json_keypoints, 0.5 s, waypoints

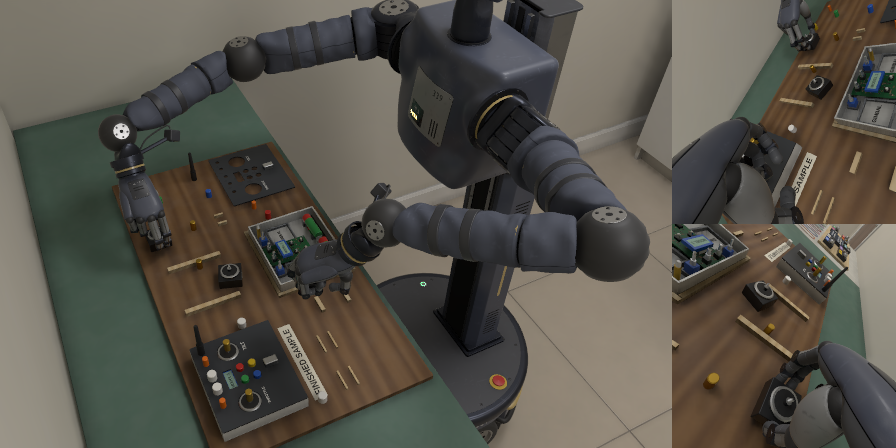R 660 -144 43, -1 0 -100, -2 100 0, 41, tips 15 18 124, 24 74 125, 6 74 125, -10 41 58, -21 40 53. L 455 215 138, 0 0 -100, -81 59 0, 15, tips 17 -25 106, 17 -68 108, 6 -44 74, -10 -40 66, -21 -39 60. Base. Camera 764 894 1018, -32 -64 -69, -90 44 1
{"right": {"points": [660.7, -144.5, 162.8, 660.5, -174.3, 42.7, 659.4, -113.7, 42.9], "thumb": [15.0, 18.4, 124.1], "index": [23.6, 73.9, 125.4], "middle": [6.3, 74.1, 124.9], "ring": [-9.5, 41.0, 58.0], "little": [-21.4, 40.4, 52.8]}, "left": {"points": [454.7, 214.2, 257.9, 440.7, 225.0, 137.9, 469.2, 204.2, 137.9], "thumb": [16.9, -25.4, 106.3], "index": [17.1, -68.0, 107.7], "middle": [6.3, -43.6, 73.9], "ring": [-9.7, -39.9, 65.8], "little": [-21.2, -38.8, 59.7]}, "base": [0.0, 0.0, 0.000]}

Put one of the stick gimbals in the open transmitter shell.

{"right": {"points": [599.0, -121.5, 219.2, 608.0, -142.0, 99.1, 589.1, -100.4, 99.3], "thumb": [16.6, 39.7, 119.4], "index": [22.5, 62.8, 123.3], "middle": [6.0, 63.2, 121.9], "ring": [-10.2, 43.7, 55.5], "little": [-21.4, 41.4, 50.8]}, "left": {"points": [454.3, 214.2, 258.2, 440.3, 225.0, 138.2, 468.8, 204.2, 138.2], "thumb": [17.0, -25.4, 106.3], "index": [17.3, -67.1, 107.6], "middle": [6.3, -43.8, 73.7], "ring": [-9.8, -39.9, 65.7], "little": [-20.9, -38.7, 59.8]}}
